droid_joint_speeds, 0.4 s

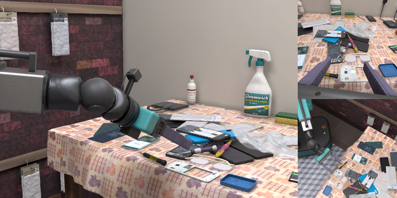R joints 83 83 65 -133 40 -54, 271 -747 87, 55 -65 -53, -78 -62 -6, 92. Torso joints 527. Camera -616 -640 376, 98 -5 -21, -5 -100 0

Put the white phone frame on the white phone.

[0.01, 0.08, 0.075, -0.31, 0.34, -0.01, 0.28, 0.000]
